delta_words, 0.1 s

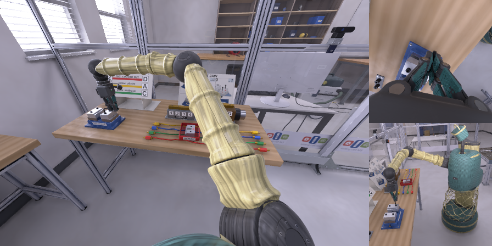R -441 350 681, 0 100 1, 3 1 -100, 5. Base. Head -42 34. Camera 479, 0 56 83, 100 0 0

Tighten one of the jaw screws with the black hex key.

R left 1 down 2 near 19 tipnear 1 cw 18 close 5 B500500500
